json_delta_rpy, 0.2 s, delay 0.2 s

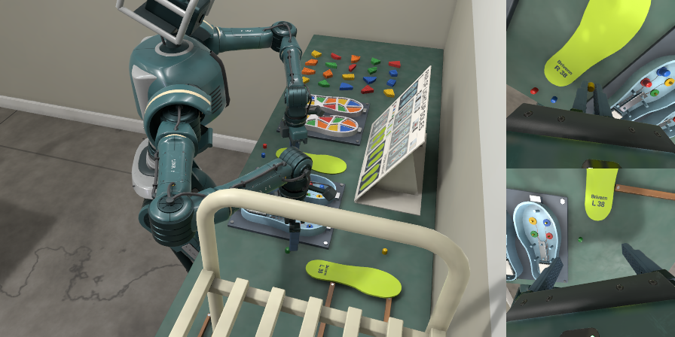R 307 -383 972, -1 0 -100, -2 -100 0, 110. L 363 2 902, 0 0 -100, 16 -99 0, 13. Base. Camera 191 -1176 1850, 2 76 -65, 100 -5 -2

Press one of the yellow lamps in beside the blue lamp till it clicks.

{"left": {"position": {"x": 15.1, "y": -42.5, "z": 3.9}, "grip": 0.00}}
